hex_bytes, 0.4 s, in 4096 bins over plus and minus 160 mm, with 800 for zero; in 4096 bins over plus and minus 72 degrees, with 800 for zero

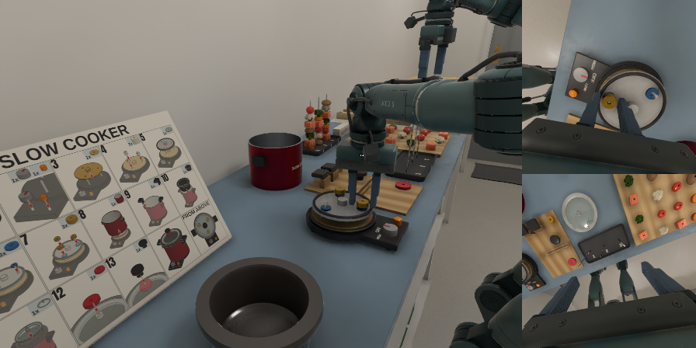R 475 113 967, 0 100 0, 70 0 71, 110. L 201 326 618, 1 100 -1, -91 1 42, 31. Base. Camera 399, -2 38 92, 100 4 0

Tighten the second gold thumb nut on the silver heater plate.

800800800800800800000800800800800800800D2D800800800
